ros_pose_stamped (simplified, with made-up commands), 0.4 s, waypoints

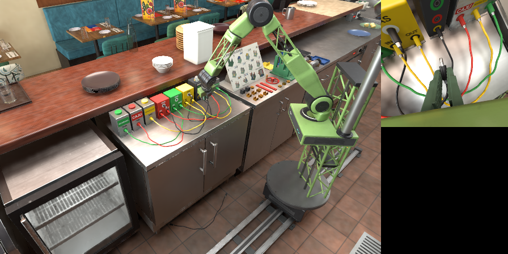R 776 -100 960, 3 -44 -90, -84 -50 22, 12. Base. Camera 760 1443 1913, 6 -79 -61, -100 -7 -1
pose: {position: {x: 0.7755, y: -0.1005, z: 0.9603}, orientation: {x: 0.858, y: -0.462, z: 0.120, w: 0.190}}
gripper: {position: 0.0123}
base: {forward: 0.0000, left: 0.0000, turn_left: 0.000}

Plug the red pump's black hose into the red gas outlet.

pose: {position: {x: 0.7859, y: -0.1719, z: 0.9472}, orientation: {x: 0.902, y: -0.354, z: 0.125, w: 0.212}}
gripper: {position: 0.0064}
base: {forward: -0.0001, left: -0.0001, turn_left: 0.000}
